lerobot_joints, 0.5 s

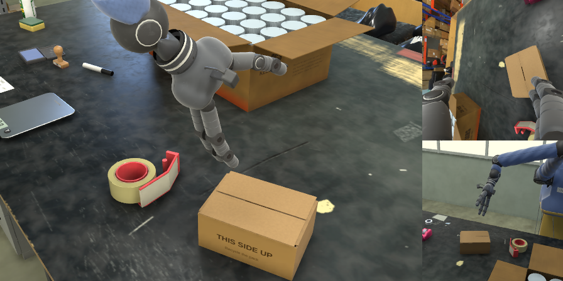R joints 124 -16 107 118 70 -19 -14, 775 -563 305, 69 -12 -71, -72 -9 -68, 152, tips 0 -92 177, 15 90 178, -15 91 178. Torso joints 701. Camera 304 -1046 705, 51 64 -57, 78 -62 0
{"j1.pos": 124.4, "j2.pos": -15.9, "j3.pos": 106.8, "j4.pos": 118.2, "j5.pos": 69.6, "j6.pos": -18.9, "j7.pos": -14.4, "grip.pos": 100, "thumb_x.pos": 0.0, "thumb_y.pos": -92.0, "thumb_z.pos": 176.6, "index_x.pos": 15.2, "index_y.pos": 90.2, "index_z.pos": 178.2, "middle_x.pos": -15.2, "middle_y.pos": 90.9, "middle_z.pos": 177.7, "t1.pos": 701.3}

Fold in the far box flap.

{"j1.pos": 126.0, "j2.pos": -16.1, "j3.pos": 105.7, "j4.pos": 119.6, "j5.pos": 71.0, "j6.pos": -16.8, "j7.pos": -16.1, "grip.pos": 100, "thumb_x.pos": 0.0, "thumb_y.pos": -91.7, "thumb_z.pos": 176.7, "index_x.pos": 15.2, "index_y.pos": 90.1, "index_z.pos": 178.2, "middle_x.pos": -15.2, "middle_y.pos": 91.3, "middle_z.pos": 177.8, "t1.pos": 701.7}
